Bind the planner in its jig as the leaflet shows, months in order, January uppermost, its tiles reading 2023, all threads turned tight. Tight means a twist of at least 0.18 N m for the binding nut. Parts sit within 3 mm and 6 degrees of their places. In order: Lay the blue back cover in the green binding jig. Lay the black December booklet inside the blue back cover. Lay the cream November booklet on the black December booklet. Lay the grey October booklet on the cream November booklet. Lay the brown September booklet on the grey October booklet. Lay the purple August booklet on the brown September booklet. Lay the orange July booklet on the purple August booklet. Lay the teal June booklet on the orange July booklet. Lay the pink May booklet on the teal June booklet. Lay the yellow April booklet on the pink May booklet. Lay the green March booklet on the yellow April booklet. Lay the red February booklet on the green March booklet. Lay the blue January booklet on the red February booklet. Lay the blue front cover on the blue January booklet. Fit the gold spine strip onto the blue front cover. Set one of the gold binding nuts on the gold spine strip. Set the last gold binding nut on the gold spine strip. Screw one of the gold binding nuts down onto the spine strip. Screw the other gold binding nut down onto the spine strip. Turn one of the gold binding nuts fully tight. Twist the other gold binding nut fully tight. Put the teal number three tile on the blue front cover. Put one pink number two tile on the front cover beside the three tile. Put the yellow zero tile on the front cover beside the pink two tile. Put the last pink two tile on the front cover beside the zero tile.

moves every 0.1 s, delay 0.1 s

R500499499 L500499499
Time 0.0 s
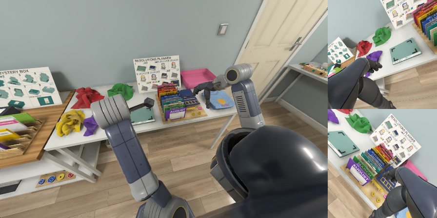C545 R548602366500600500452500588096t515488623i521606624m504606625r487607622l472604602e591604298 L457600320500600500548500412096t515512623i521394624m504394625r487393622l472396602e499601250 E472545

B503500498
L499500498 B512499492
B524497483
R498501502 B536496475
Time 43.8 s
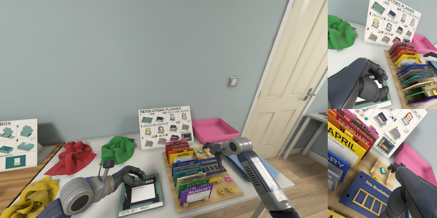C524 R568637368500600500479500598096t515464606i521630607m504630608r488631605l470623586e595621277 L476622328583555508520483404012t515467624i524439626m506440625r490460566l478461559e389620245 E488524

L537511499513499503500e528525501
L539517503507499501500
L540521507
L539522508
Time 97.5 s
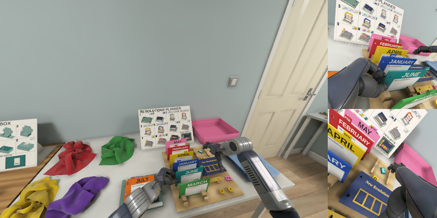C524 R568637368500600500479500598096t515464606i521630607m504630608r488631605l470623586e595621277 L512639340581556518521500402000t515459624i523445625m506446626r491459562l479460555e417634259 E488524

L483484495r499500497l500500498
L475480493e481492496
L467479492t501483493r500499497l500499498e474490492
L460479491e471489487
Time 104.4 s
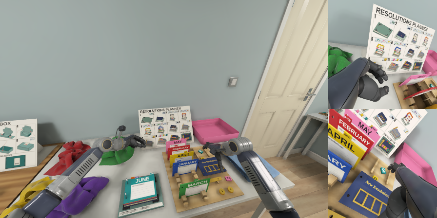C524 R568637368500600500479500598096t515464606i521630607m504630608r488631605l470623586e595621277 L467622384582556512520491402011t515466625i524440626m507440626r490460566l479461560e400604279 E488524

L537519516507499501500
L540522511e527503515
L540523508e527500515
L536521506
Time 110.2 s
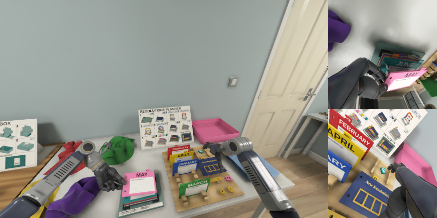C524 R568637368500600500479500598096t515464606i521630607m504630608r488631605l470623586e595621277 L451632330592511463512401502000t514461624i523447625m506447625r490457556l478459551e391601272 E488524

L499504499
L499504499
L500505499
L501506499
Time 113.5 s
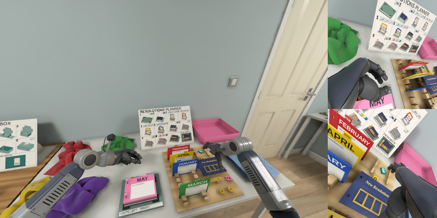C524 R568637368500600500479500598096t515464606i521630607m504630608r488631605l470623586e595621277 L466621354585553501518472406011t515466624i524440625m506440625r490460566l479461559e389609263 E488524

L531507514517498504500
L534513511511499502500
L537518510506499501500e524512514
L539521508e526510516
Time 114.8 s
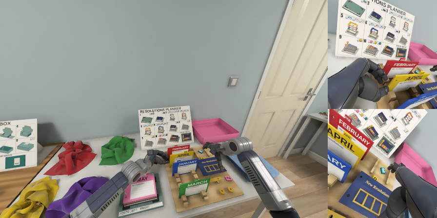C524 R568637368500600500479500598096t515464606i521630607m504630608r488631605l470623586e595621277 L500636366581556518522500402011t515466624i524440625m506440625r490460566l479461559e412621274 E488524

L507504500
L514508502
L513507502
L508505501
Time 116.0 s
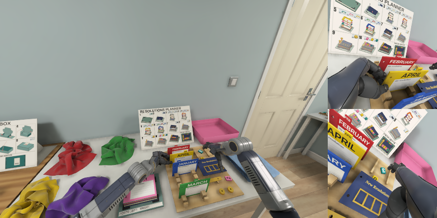C524 R568637368500600500479500598096t515464606i521630607m504630608r488631605l470623586e595621277 L506639368581556518522500402002t515462625i524445626m507445625r490460566l479461559e417622276 E488524

Lt501492497i499502499m499502498r500500499
Lt501485494i498505498m499505497r500500497l500500498
Lt502482493i498507497m500508496
Li498508497r500500497l501500497
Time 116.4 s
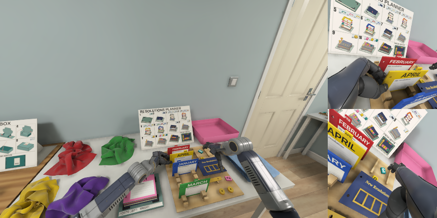C524 R568637368500600500479500598096t515464606i521630607m504630608r488631605l470623586e595621277 L506639368581556518522500402000t515460624i523445626m506445625r490460564l479461558e417622276 E488524

Lt502485494i499509496r500500497
L499499498l501499498
L495495498r500500497l500500498
L489490497
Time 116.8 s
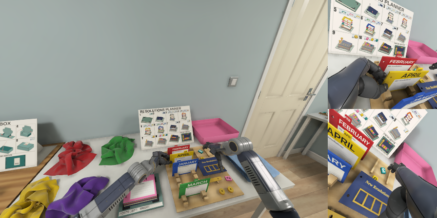C524 R568637368500600500479500598096t515464606i521630607m504630608r488631605l470623586e595621277 L506639367581556518522500402000t515460624i524446625m507446625r490460561l479460555e416622276 E488524

L482484495t501484494i498507497r500500497l500500498e483492498
L476480493
L467478492
L461479490r499499498l500499498
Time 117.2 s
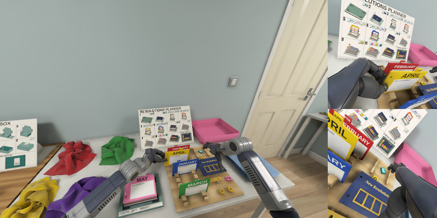C524 R568637368500600500479500598096t515464606i521630607m504630608r488631605l470623586e595621277 L497632365581556518522500402000t515460624i524446625m507446625r491460558l479460553e410620274 E488524

L456479489e469489483
L454480489e468486482
L457483488497501499500r500498499l500499499
L462485487493500499500
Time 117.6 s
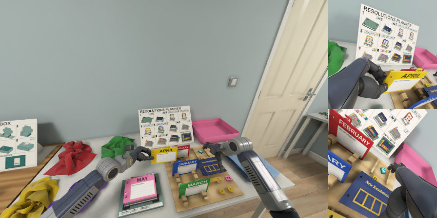C524 R568637368500600500479500598096t515464606i521630607m504630608r488631605l470623586e595621277 L478624361581556518522500402000t515460624i524446625m507446625r490459556l478459551e397616266 E488524

L471489485487500498500
L479494484481499497500
L484498483477499496500e489481504
L486500482475499496500e490481505
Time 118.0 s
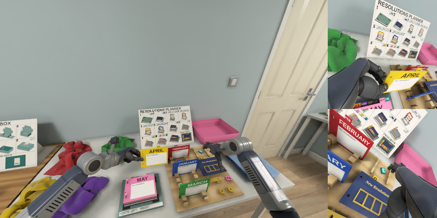C524 R568637368500600500479500598096t515464606i521630607m504630608r488631605l470623586e595621277 L466620354583556506523477405000t515460624i524446625m507446625r490457556l478459551e389611262 E488524

L487500482474499496500e493483506
L487500482474499496500e496485507
L487500482475499496500e497486507
L488500481475499496500
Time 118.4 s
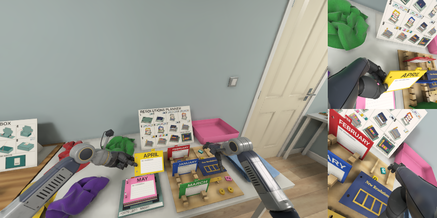C524 R568637368500600500479500598096t515464606i521630607m504630608r488631605l470623586e595621277 L460620346586549487522441422000t515460624i524445625m507446625r490457556l478459551e386603264 E488524

L488500481474499496500
L488501481474499496500
L487502482474499496500
L488503482475499496500e501494506
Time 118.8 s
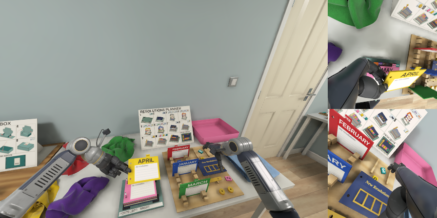C524 R568637368500600500479500598096t515464606i521630607m504630608r488631605l470623586e595621277 L455620337590535473519415451000t515460624i524445625m507446625r490457556l478459551e385599266 E488524

L490508484476499496500e502495507
L492514488477499497500
L496520493480499497500
L499525497483499497500
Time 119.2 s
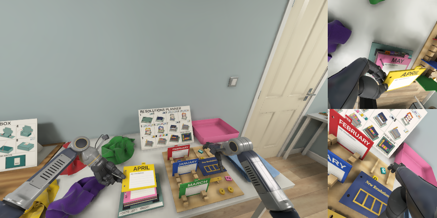C524 R568637368500600500479500598096t515464606i521630607m504630608r488631605l470623586e595621277 L451624331592518465514402485000t515460624i524445625m507446625r490457556l478459551e386598269 E488524

L500521498488500498500
L500514498493500499500
L500507499497500500500
hold
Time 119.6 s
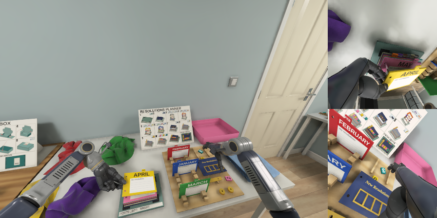C524 R568637368500600500479500598096t515464606i521630607m504630608r488631605l470623586e595621277 L451632330593510463511401502000t515460624i524445625m507446625r490457556l478459551e391601272 E488524

hold
L499499499
hold
hold
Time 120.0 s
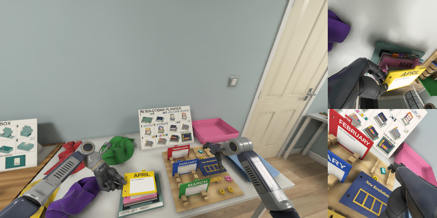C524 R568637368500600500479500598096t515464606i521630607m504630608r488631605l470623586e595621277 L451632330592510463512401502000t515460624i524445625m507446625r490457556l478459551e391601272 E488524

L500501499501500499500
L499503499502501498500
L499504499502501498500
L500504499
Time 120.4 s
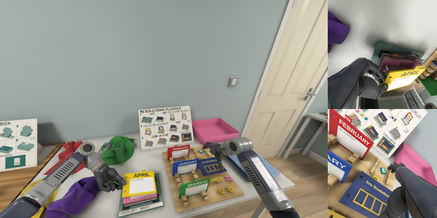C524 R568637368500600500479500598096t515464606i521630607m504630608r488631605l470623586e595621277 L451633330592509463510400500000t515460624i524445625m507446625r490457556l478459551e391601272 E488524

L500504499
L500505499
L500505499
L500504499
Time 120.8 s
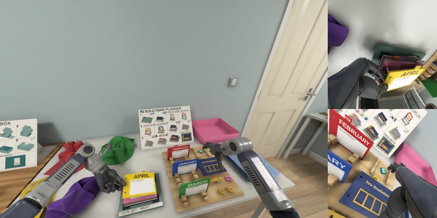C524 R568637368500600500479500598096t515464606i521630607m504630608r488631605l470623586e595621277 L451635330592509462509400500000t515460624i524445625m507446625r490457556l478459551e391603272 E488524

hold
hold
L500499499501500500500
hold
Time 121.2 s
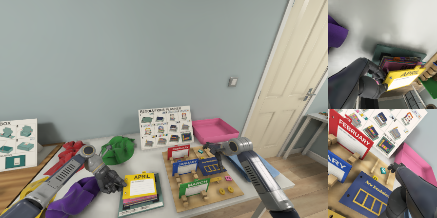C524 R568637368500600500479500598096t515464606i521630607m504630608r488631605l470623586e595621277 L451636330592509462509400500000t515460624i524445625m507446625r490457556l478459551e391603272 E488524

hold
L500501499499500505500
L500503499498500509500t501488496i498506498m499505498
L500502500498500508500t500496499i499502499m500502499
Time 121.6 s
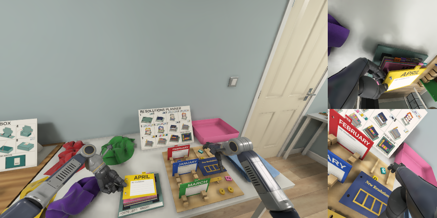C524 R568637368500600500479500598096t515464606i521630607m504630608r488631605l470623586e595621277 L451637330592513462515401500000t515460624i524445625m507446625r490457556l478459551e391602272 E488524

L499501500499500505500t500501500i500499500m500499500
L495500501t500502500i501497500m500498500
L490498503500501501500t500502500m500498500e500492504
L484494505503501501500i500498500e497489503
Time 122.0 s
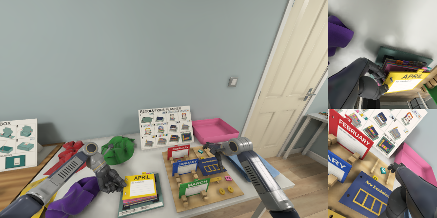C524 R568637368500600500479500598096t515464606i521630607m504630608r488631605l470623586e595621277 L449638331591519462521402502003t515462624i524444625m506444625r490457556l478459551e391600274 E488524

L482488506506501501500t500503500i500497500m500497500
L485477505513501501500i500498500
L491468502520502501500i500499500r500501502l500501501
L500468498524502501500t500502500m500499500r500501504l500501503
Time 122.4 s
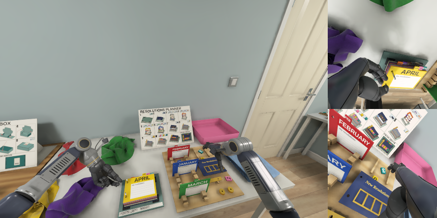C524 R568637368500600500479500598096t515464606i521630607m504630608r488631605l470623586e595621276 L443631334589526464522403487009t515465624i524441625m506441625r490457556l478459551e388596272 E488524

L509474495526503501500m500499500r500503505l501503504e485502477
L518484492527504499500i500499500r500501506l501501506e489510475
L525493489527504497500l500500504
L528497488527504497500r500500504l500500503
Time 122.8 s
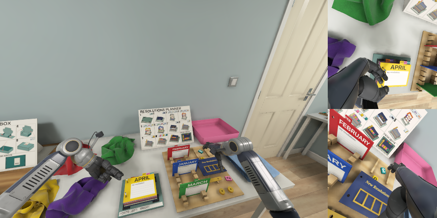C524 R568637368500600500479500598096t515464606i521630607m504630608r488631605l470623586e595621277 L448622332588539472521417449011t515466624i524441625m506440625r490460562l479461556e382597262 E488524

L529498487526504497500l500500502
L530499487526504499500r500500502
L531499487527503501500l501500502e507525476
L532499485527501503500r500500501e508523477
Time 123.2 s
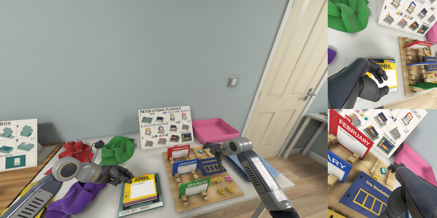C524 R568637368500600500479500598096t515464606i521630607m504630608r488631605l470623586e595621277 L461622328587547484515444419011t515466624i524440625m506440625r490460565l478461559e383610251 E488524

L534499484526499504500e512524479
L535500484525498505500e517527481
L536501486525497505500e524530483
L537504491520497504500
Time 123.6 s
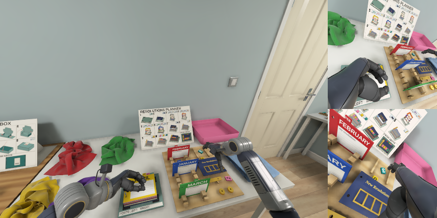C524 R568637368500600500479500598096t515464606i521630607m504630608r488631605l470623586e595621277 L476622322584555506519481404011t515466624i524440625m506440625r490460566l479461560e388620241 E488524

L538509496514498503500
L540517502508499502500
L541522506
L540522507e533516512
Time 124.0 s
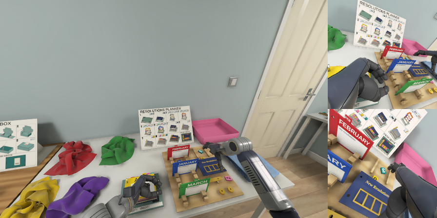C524 R568637368500600500479500598096t515464606i521630607m504630608r488631605l470623586e595621277 L494627322581555517521500402011t515466624i524440625m506440625r490460566l479461560e403633239 E488524

L536521507e528512512
L527516506
L517510504
L507505502
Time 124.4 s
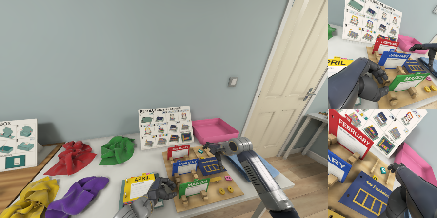C524 R568637368500600500479500598096t515464606i521630607m504630608r488631605l470623586e595621277 L508635325581556517521499402011t515466624i524440625m506440625r490460566l479461560e415639244 E488524

hold
hold
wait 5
L498499499
hold
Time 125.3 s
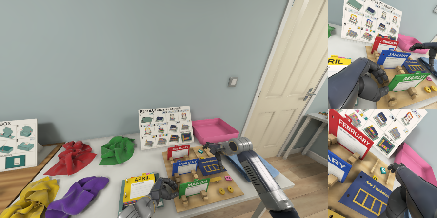C524 R568637368500600500479500598096t515464606i521630607m504630608r488631605l470623586e595621277 L509636325581556518522500402011t515466624i524440625m506440625r490460566l479461560e417640244 E488524

hold
L500500499
L504502500
L512506502
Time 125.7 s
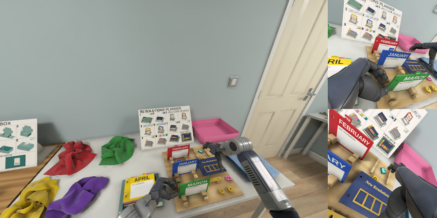C524 R568637368500600500479500598096t515464606i521630607m504630608r488631605l470623586e595621277 L509636326581556518522500402011t515466624i524440625m506440625r490460566l479461560e417640244 E488524

L515508502
L511506501
L506503501501500500500
L502501500
